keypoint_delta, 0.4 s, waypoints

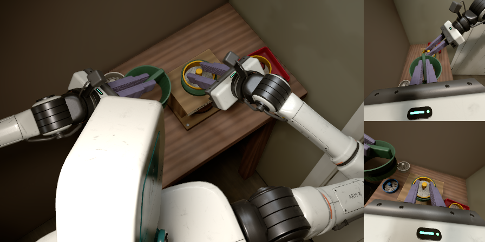R 44 1077 600, -53 65 54, 72 0 70, 33. L -75 987 525, 61 56 56, 68 0 -73, 11. Base. Camera 2045, 0 92 40, 100 0 0

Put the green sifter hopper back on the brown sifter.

R519460498473500473526500525 L510499506493500508508500492 B500500500
